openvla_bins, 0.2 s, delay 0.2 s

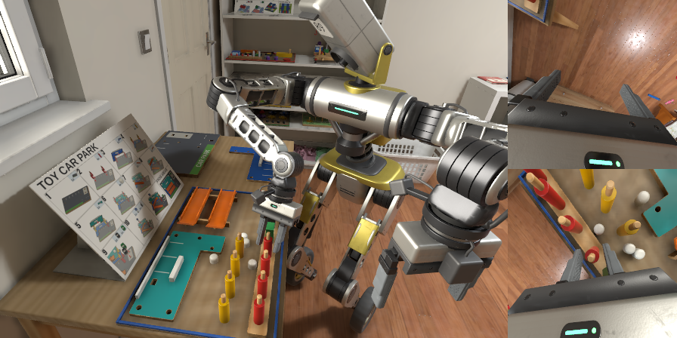R 36 188 757, -22 95 20, -85 -29 45, 38. L 238 180 432, -2 86 52, 99 -4 11, 110. Base. Camera 613, 2 -86 -51

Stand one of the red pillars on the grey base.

128 128 128 128 128 128 0 128 128 128 128 128 128 255 128 128 128
